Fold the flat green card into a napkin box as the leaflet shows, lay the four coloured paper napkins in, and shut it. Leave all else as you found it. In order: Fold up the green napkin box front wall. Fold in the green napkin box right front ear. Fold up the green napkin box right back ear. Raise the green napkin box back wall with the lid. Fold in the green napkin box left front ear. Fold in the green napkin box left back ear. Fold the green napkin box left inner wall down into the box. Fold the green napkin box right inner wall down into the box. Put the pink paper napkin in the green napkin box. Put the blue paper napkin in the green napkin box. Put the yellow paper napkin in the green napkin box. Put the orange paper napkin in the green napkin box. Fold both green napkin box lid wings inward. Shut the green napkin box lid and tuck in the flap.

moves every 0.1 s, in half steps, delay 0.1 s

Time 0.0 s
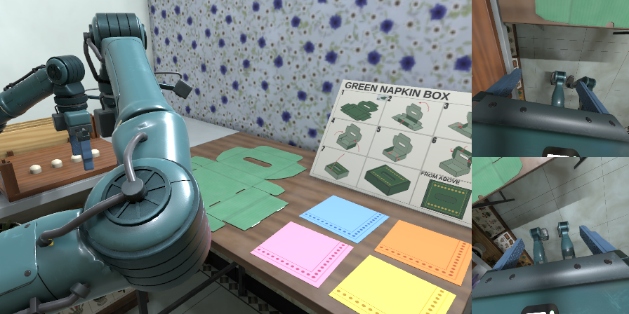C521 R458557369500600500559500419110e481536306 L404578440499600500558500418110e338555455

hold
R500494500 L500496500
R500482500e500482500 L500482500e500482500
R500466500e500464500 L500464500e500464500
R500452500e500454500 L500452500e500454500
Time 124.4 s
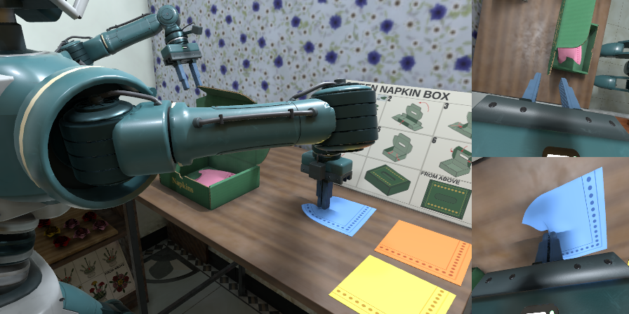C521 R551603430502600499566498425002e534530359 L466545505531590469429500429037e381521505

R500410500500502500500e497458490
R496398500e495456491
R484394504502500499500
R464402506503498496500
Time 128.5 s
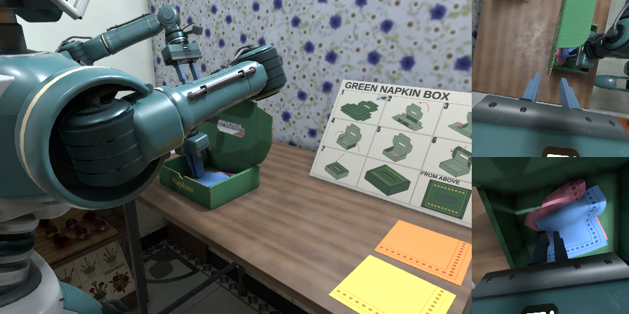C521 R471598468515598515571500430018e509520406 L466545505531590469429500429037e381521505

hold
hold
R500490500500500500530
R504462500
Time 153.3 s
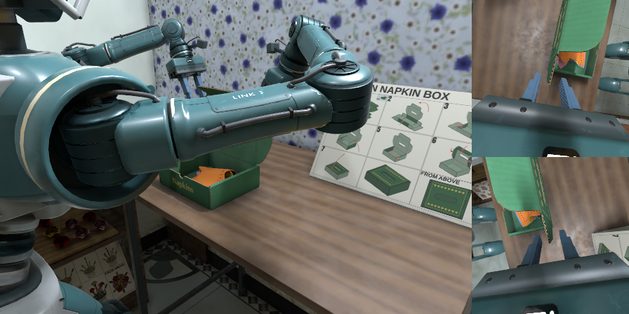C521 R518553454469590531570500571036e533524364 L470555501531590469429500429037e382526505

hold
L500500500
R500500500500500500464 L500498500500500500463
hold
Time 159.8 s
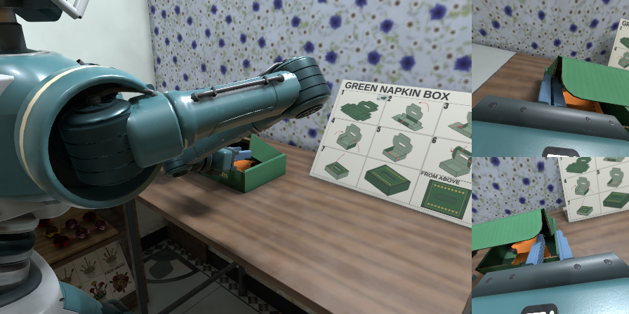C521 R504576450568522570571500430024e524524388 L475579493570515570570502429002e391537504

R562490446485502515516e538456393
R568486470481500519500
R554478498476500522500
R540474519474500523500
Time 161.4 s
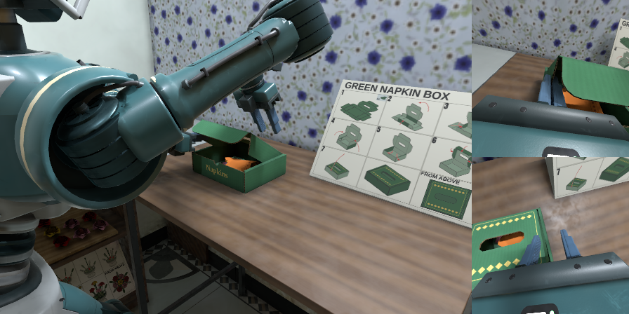C521 R520564463536592517568487428040e521501380 L475579493570515570570502429002e391538504

R479510536466504514500
R480508538468506513500
R480506538469506514500
R481504533474504512500
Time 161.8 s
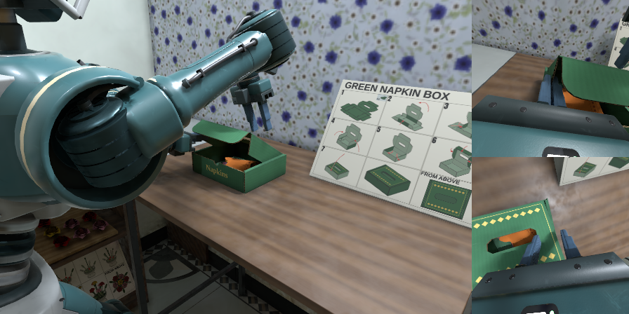C521 R515566471526596493568477431040e511506399 L475579493570515570570502429002e391538504

R486504524480504509500
R493502513488502504500
hold
hold
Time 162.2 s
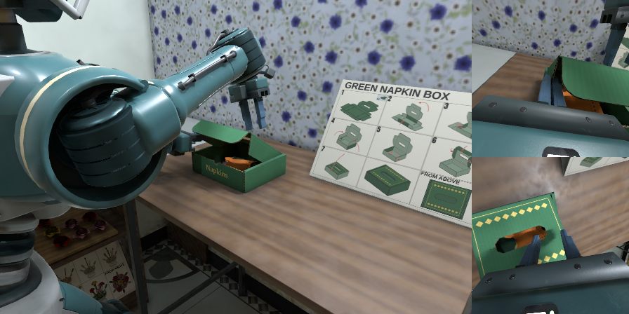C521 R512567476520596480569472433040e499514411 L475579493570515570570502429002e391538504

hold
hold
R499520498
R500540496e509508495
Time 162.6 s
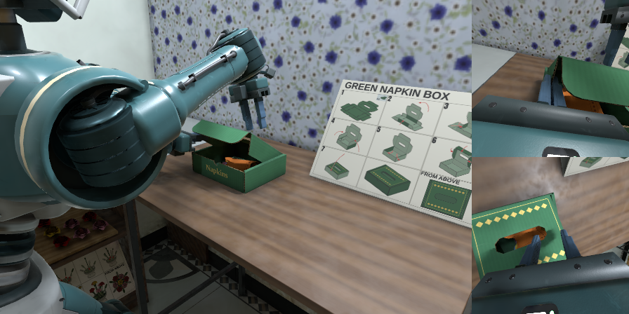C521 R512567476520596481568472433040e499514411 L475579493570515570570502429002e391538504

R500542496
R499528498500498500500
R500516500
L500500500500500500524
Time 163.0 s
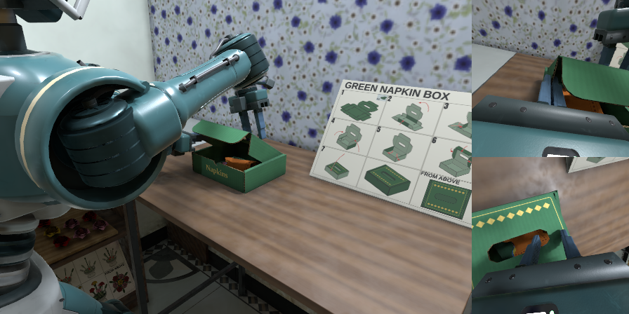C521 R512574475520596481569472433040e501516411 L475579493570515570570502429002e391538504

hold
hold
hold
hold
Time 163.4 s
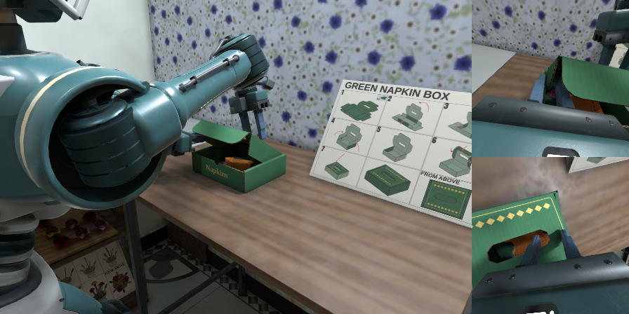C521 R512575475520596481569472433040e501516411 L475579493570515570570502429026e391538504

hold
L498500496
L482498480496500502500e504496498
L465494460495498503474e503498501
R498502496 L462494443495498503500e516510496
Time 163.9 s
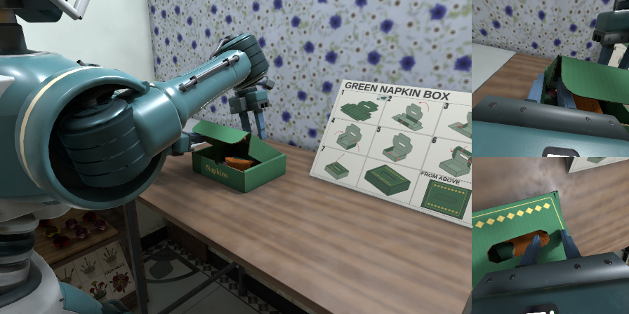C521 R512575475520596481569472433040e501516411 L474579491570516569570501429026e391537504

R495502496 L475496432493498504500e539518488
L500500416489498508500e570522478
L520502403486500512500e590530465
L532500399483500518500e596528455
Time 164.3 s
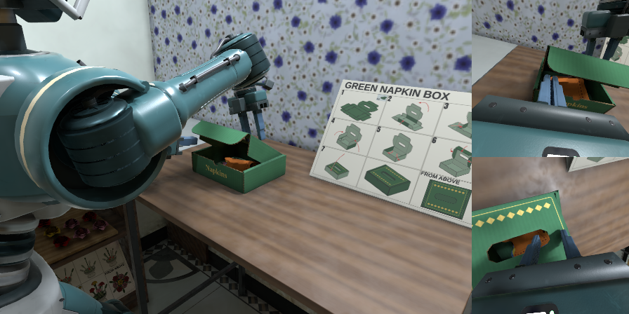C521 R512575474520596481569472433040e502516410 L469578476569523569571500430000e399540502

L535496401480500522500e595514449
L531494415481500519500e586484449
L523494433484500516500e567466457
L514496463490500510500e535478476
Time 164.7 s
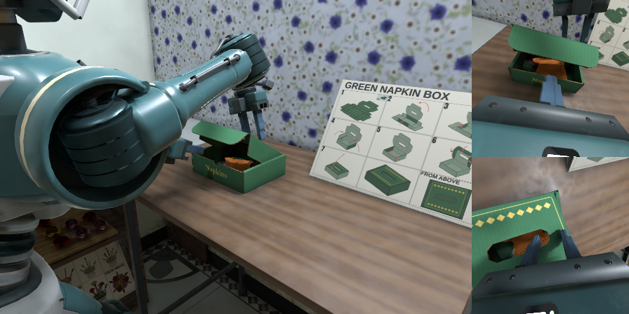C521 R511575474520596481569472433040e502516410 L476577456564541565571500430000e419543491

Le511492492
L500500500
hold
L503498501
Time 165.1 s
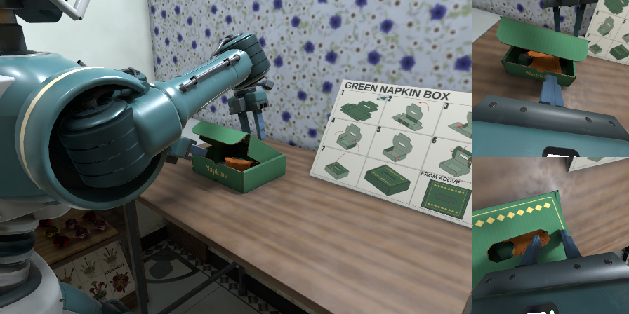C521 R511575474520596481569472433040e502516410 L477577451562547563571501430000e424539488

R499500498500502500500 L511484503494500506500e497474504
R496500497 L522468506488502511500e493450508
R495500496500502500500 L533460519488502511500e486430508
R495500496500504500500 L540466528491502509500e480438513
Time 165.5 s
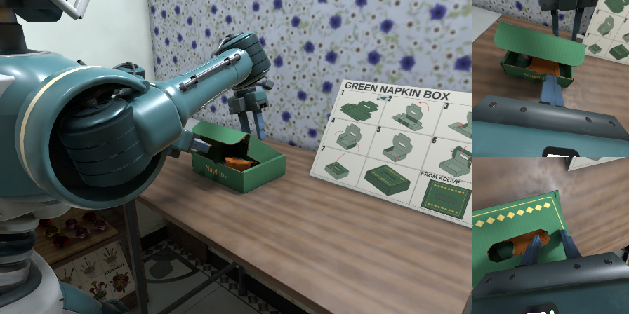C521 R511575474520596480568472433040e502515410 L480573452560552561571500429000e423534489

L540484533e484470509
L532506530498500501500
R500502500 L521532523
R497504499 L518544520
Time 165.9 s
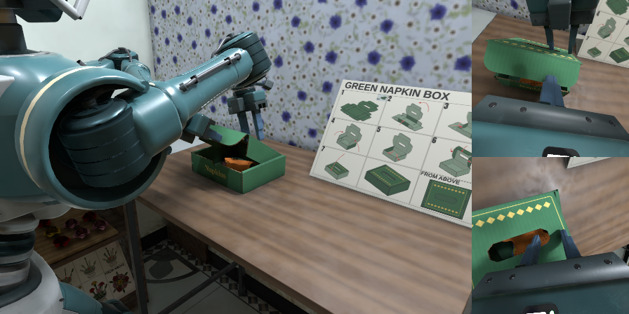C521 R511575474520596480567472431040e502515410 L487570458558557558570500429000e420527491

R496508497 L515544515500500500500
R496506497 L514534513
R497506495 L515524515
R495508496 L515520515
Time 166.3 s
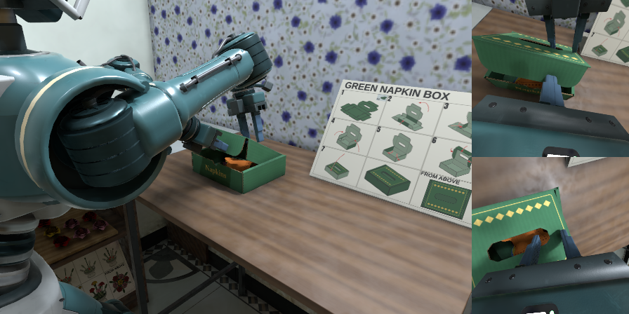C521 R510576473520596480567472431040e502515410 L491578461558557558570500429000e420532492

R493512495 L508526511e501508502
R491518491 L503534505e504510498
R491520491 L498532501
R492520493 L497528499
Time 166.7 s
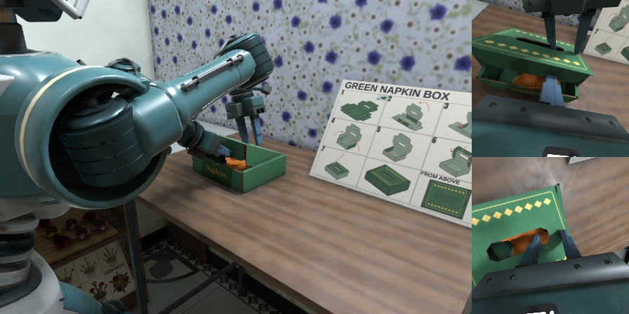C521 R509579472520596480567472431040e504516409 L492583463558557558570500429000e420534492

R493522495 L495514496
R493524495 L493508492
R495516496 L495502496
R496510497
